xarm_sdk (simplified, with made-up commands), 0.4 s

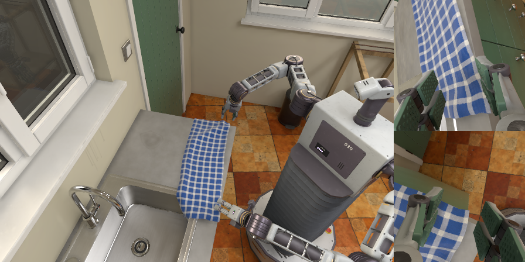R 228 -573 978, 0 -24 -97, -77 62 -15, 54. L 588 -108 973, 9 -77 -63, -58 47 -67, 54. Camera 974 276 2090, -35 -56 -75, -85 52 1
right.set_servo_cartesian([227.7, -573.1, 978.1, -171.1, -10.6, -130.2])
right.set_gripper_position(412)
left.set_servo_cartesian([587.6, -107.6, 972.5, -133.3, -23.9, -152.5])
left.set_gripper_position(406)

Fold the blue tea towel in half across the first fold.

right.set_servo_cartesian([270.4, -571.1, 1017.5, -177.5, -7.2, -117.8])
left.set_servo_cartesian([570.0, -104.7, 1000.2, -139.8, -31.4, -141.3])
